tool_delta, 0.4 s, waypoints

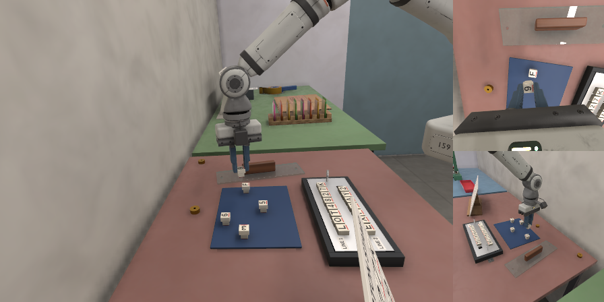R 10 303 644, -1 100 0, 99 1 15, 20. Base. Camera 397, -3 37 93, 100 9 0

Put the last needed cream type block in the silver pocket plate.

R456656493499500518480 B500500500
